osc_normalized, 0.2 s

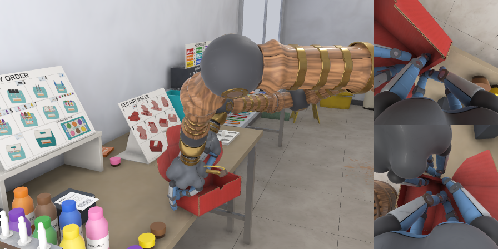R 724 88 859, 24 50 -83, 66 -71 -25, 0, tips 0 26 160, 32 5 190, -2 32 189, -32 3 190. L 711 150 808, 24 -25 -94, -88 36 -32, 0, tips 0 -26 160, 28 -3 188, 3 -31 189, -33 -3 189. Base. Camera 265 1082 1377, 40 -87 -29, -91 -42 0

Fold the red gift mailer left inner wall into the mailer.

[0.007, 0.041, -0.013, 0.008, 0.007, -0.015, 1.00, 0.000, 0.000, 0.000, 0.000, 0.000, 0.000, 0.001, -0.007, -0.001, 0.000, 0.000, 0.000, 0.000, 0.000, 0.000, 0.000, 0.000, 0.000, 1.00, 0.000, 0.000, 0.000, 0.008, -0.006, 0.004, -0.011, -0.001, -0.001, 0.000, 0.000, 0.000, 0.000, 0.000, 0.000]
